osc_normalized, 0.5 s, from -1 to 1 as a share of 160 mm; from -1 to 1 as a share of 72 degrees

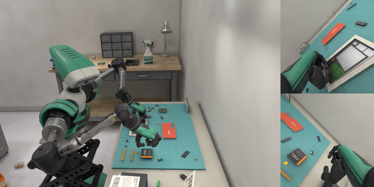R 541 -358 136, 0 0 -100, 98 18 0, 16, tips 17 25 106, 17 69 107, 6 43 74, -10 40 66, -22 39 60. L 474 67 19, 3 7 -100, -100 4 -3, 0, tips 17 -37 107, 19 -53 108, 7 -43 74, -10 -40 66, -22 -39 59. Base. Camera 583 -1165 752, -8 91 -40, 100 6 -4

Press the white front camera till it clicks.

[0.000, 0.000, 0.000, 0.000, 0.000, 0.000, 0.67, 0.000, 0.000, 0.000, 0.000, 0.000, 0.000, 0.000, 0.000, 0.000, 0.000, 0.000, 0.000, 0.000, 0.000, 0.000, 0.000, -0.011, -0.009, 0.016, -0.006, 0.004, 0.99, 0.005, -0.023, -0.010, 0.005, 0.016, -0.010, 0.000, -0.003, -0.016, 0.000, 0.000, -0.009, 0.005, 0.000, -0.013, 0.000, 0.000, 0.000]
